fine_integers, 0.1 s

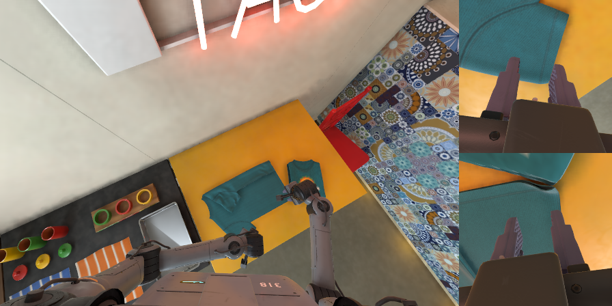R 291 -296 876, 0 0 -100, -88 -48 0, 34. L 94 -89 871, 0 0 -100, -50 -87 0, 35. Base. Camera 212 2 1767, 31 1 -95, 3 -100 0
29117,-29552,87556,-27018,16028,65,3390,9448,-8858,87113,-30327,8066,-37,3451,0,0,0

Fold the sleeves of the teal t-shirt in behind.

28500,-29863,86516,-27027,16038,94,3390,8822,-9130,85956,-30347,8068,-26,3451,-1,27,-4
